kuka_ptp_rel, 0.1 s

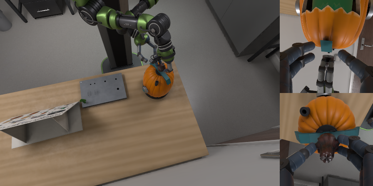R joints -49 21 87 -17 -71 -154, 481 192 270, 0 0 -100, -92 -39 0, 35, tips 0 -26 145, 12 28 146, -12 26 146. L joints -58 -23 103 -70 -109 4, 384 155 226, 92 21 -34, -23 97 0, 41, tips 0 30 145, 12 -28 146, -12 -28 146. Torso joints 819. Base. Camera 851 -20 959, -35 9 -93, 23 97 1

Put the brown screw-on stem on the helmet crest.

R: PTP_REL {A1 0.00, A2 -0.03, A3 -0.13, A4 -0.01, A5 0.15, A6 0.04}
R: GRIP(20.4)
L: PTP_REL {A1 0.89, A2 0.20, A3 -0.41, A4 -0.20, A5 0.89, A6 -0.10}
L: GRIP(41.8)
